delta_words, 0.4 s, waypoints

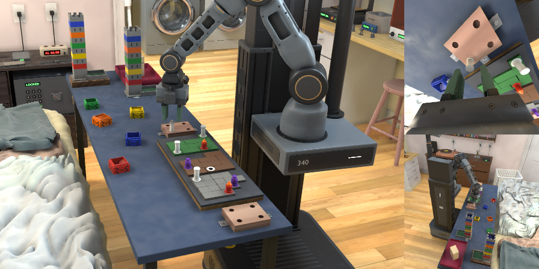R -76 630 1501, 0 100 -1, 99 0 -16, 35. Base. Camera 707, 1 42 91, 100 -3 0

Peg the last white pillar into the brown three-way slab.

R left 1 down 24 away 9 tipaway 0 B500500500
